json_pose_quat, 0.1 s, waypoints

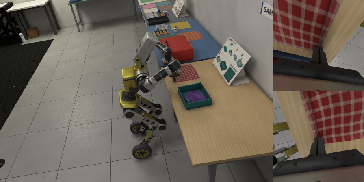R 345 21 815, 1 16 -99, 100 -1 1, 2. L 338 256 815, -1 16 -99, -100 -7 0, 2. Base. Camera 10 -1656 2006, -2 80 -59, 98 -9 -15
{"right": {"position": [0.345, 0.021, 0.815], "rotation": [0.054, -0.709, -0.700, -0.059], "gripper": 0.002}, "left": {"position": [0.338, 0.256, 0.815], "rotation": [0.053, -0.730, 0.679, 0.058], "gripper": 0.002}, "base": [0.000, 0.000, 0.000]}

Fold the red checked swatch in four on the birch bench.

{"right": {"position": [0.345, 0.018, 0.839], "rotation": [0.053, -0.710, -0.701, -0.054], "gripper": 0.000}, "left": {"position": [0.337, 0.254, 0.838], "rotation": [0.051, -0.729, 0.680, 0.056], "gripper": 0.000}}
